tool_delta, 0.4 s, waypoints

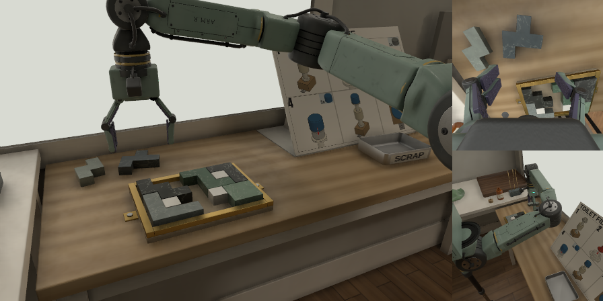R -168 264 636, 1 100 -1, 98 0 21, 99. Base. Camera 344, 0 41 91, 100 0 0

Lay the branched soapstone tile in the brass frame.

R554490505500501512500 B500500500
